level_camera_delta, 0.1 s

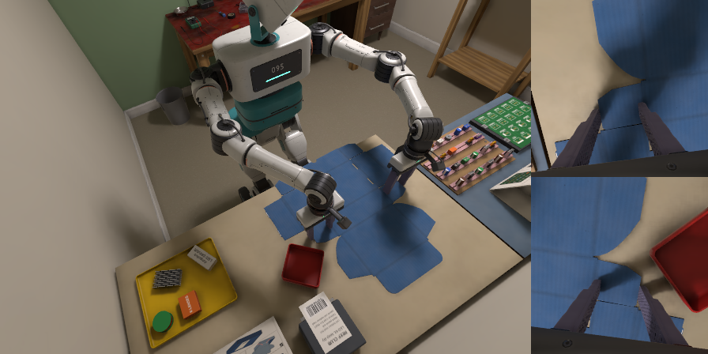R 91 807 367, 6 100 3, -87 7 -48, 61. L 366 807 520, -6 100 -3, -87 -7 -49, 61. Base. Camera 824, -8 80 59, 99 10 0

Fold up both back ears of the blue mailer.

R505483504501500499499 L494483496499501501499 B500500500
